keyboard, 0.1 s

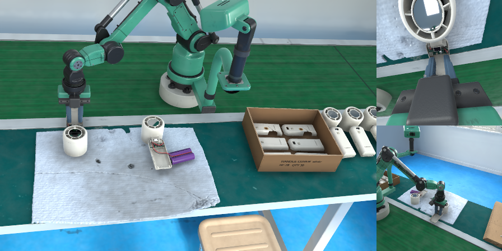R -183 783 883, 0 100 0, -98 0 -21, 17. Camera 833, 10 65 75, 99 -15 0

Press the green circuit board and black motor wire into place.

> f1 s1
